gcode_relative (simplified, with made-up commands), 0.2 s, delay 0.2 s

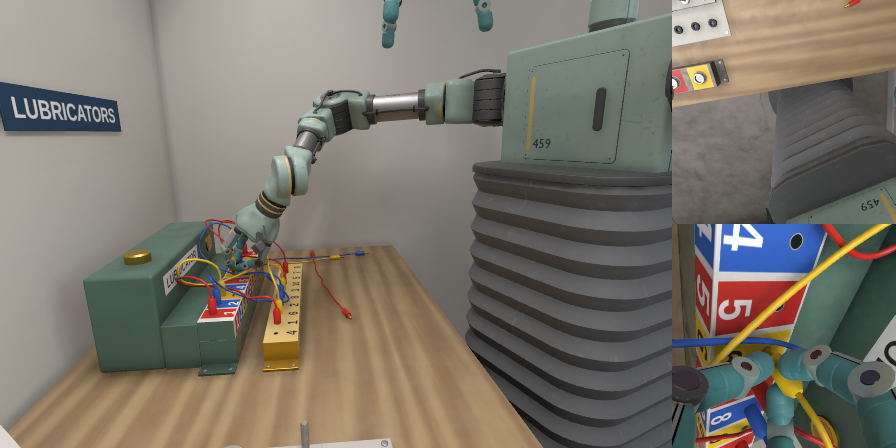R 601 -385 116, 45 -41 -79, 62 -49 61, 11, tips 0 -16 147, 12 -2 143, -11 3 144. L 382 -22 519, 0 0 -100, 0 -100 0, 142, tips 0 82 147, 71 -41 147, -71 -41 147. Base. Camera 713 440 384, -39 -89 -23, -91 40 -3

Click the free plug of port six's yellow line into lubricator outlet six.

T1 G91 G1 X-0.1 Y0.0 Z-1.6 A-0.1 B0.2 C0.0 S0.0
